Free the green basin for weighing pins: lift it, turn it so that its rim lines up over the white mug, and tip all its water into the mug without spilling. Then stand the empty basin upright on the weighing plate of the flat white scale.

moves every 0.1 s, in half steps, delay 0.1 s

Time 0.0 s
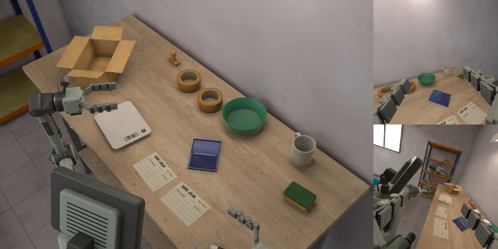C549 R498715356427507568568493573116e524786281 L427715472598507519521476405116e361794472

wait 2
L504500501
L509500502
L513500501500502502500
L519500501e510496506
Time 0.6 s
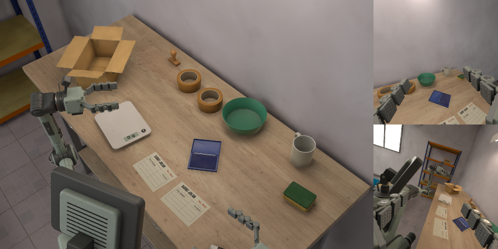C549 R498715356427507568568493573116e524786281 L428715472598507519520476405116e360794472

L523498502500504502500e515498509
L530500503502504501500e512496507
L533500502502504501500e512496507
L539500500502504501500e512494507
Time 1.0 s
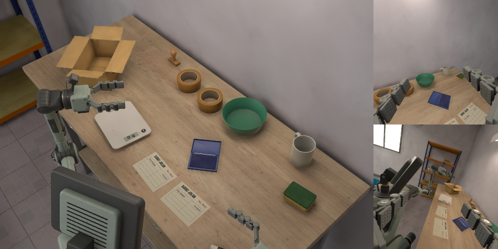C549 R498715356427507568568493573116e524786281 L434715473598509517518477404116e363793474

L544500501502504501500e517492508
L548502500503506503500e515490509
L552504501503506503500e519488510
L556504500503506503500e519488510
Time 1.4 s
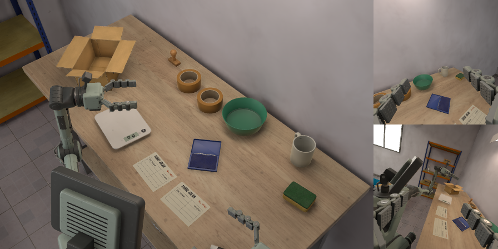C549 R498715356427507568568493573116e524786281 L444715473599511513515480403116e366791475

L557506498505506505500e519484510
L559508495505504505500e519486510
L563510494505504505500e517486510
L564514494508504506500e517484510
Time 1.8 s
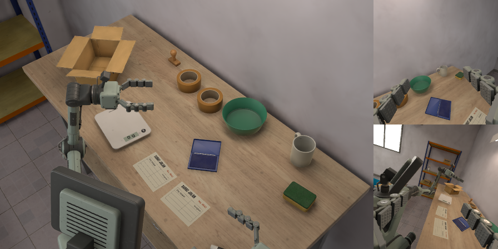C549 R498715356427507568568493573116e524786281 L457716472599514509512483402116e370788478

L564516494510504506500e517484508
L564518494510504506500e517484508
L564522494508504506500e517484508
L563526494508504508500e517484508
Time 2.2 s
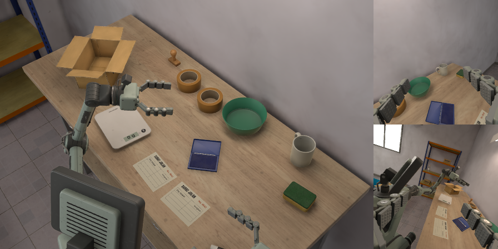C549 R498715356427507568568493573116e524786281 L472720471598519507509491401116e373783480

L561528497510504508500e514484507
L559532497512502507500e510486506
L555536498512502507500e507484504
L551538499510502508500
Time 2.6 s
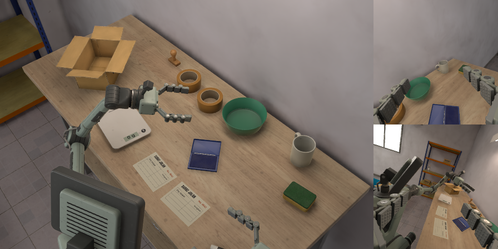C549 R498715356427507568568493573116e524786281 L486727470596525507508500400116e376779481

L548540500510500508500e509484504
L546542503512500507500e507480502
L542544504512502507500e502482501
L535544508510500508500e496480501
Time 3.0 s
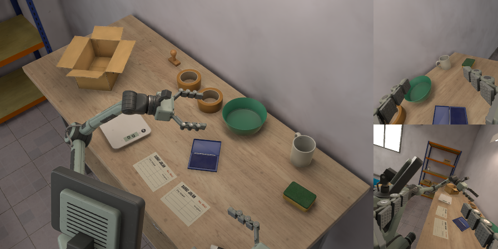C549 R498714356427507568568493573116e524786281 L496736471595531509507509401116e377775482

L532546510510500508500e498482500
L528546511510500508500e498484500
L524546512510500508500e498484500
L519544512510500508500e496486501
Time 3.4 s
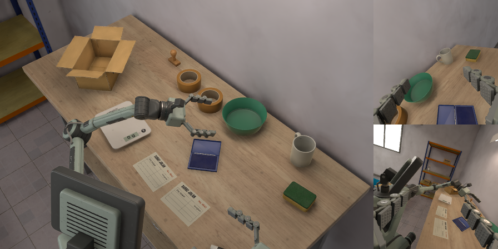C549 R498715356427507568568493573116e524786281 L503747473593536512506517402116e377771482

L516544513510500506500e496488499
L514542513508500506500e492492500
L510540514508500506500e496488501
L507536513506498507500e496490501
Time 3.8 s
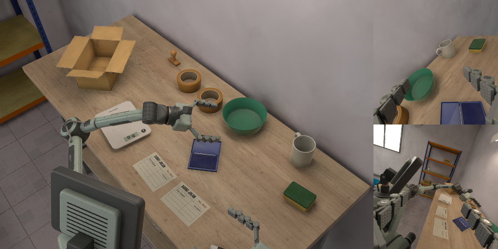C549 R498714356427507568568493573116e524786281 L507756476591540514505524403116e376769482

L505532511505498505500e496494501
L504530509505500505500e496496501
L502528510e496496499
L502522510503500503500e496498501
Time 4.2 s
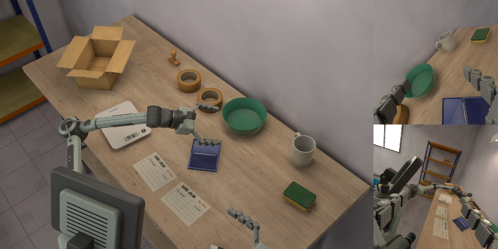C549 R498715356427507568568493573116e524786281 L508763478589542517504529404116e375767482

L502518508503500503500e499498502
L501512504502500501500e499498502
L500508502502500501500e498498500
L500504502
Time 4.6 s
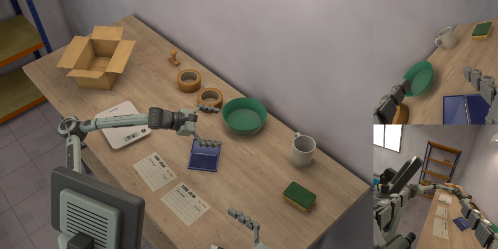C549 R498715356427507568568493573116e524786281 L509767480588543518504531405116e374767482

hold
hold
L510504508498500507460
L525508516497500513460
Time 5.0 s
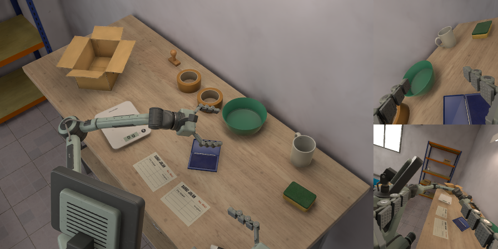C549 R498715356427507568568493573116e524786281 L509767480588544518503531405116e375766482

L544516528495500522460
L557526537495500528500
L558534535496500526460
L551540530497498519460
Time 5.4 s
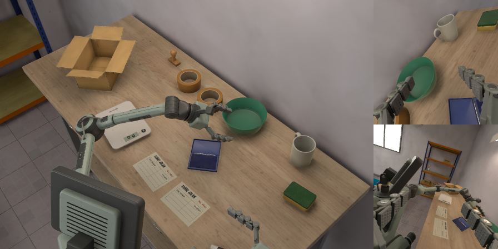C549 R498715356427507568568493573116e524786281 L519772487579560515498527404094e390768484

Re500502500 L543544524499498511460e547502498
L538544519501498504464
L531542515
L526542512500500500487
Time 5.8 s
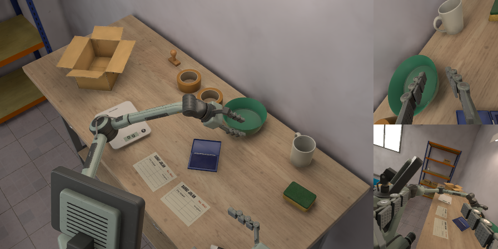C549 R498715356427507568568493573116e524786281 L529781492574566515496526403041e402768484

L523538511
L521534509
L514524507
L509516504
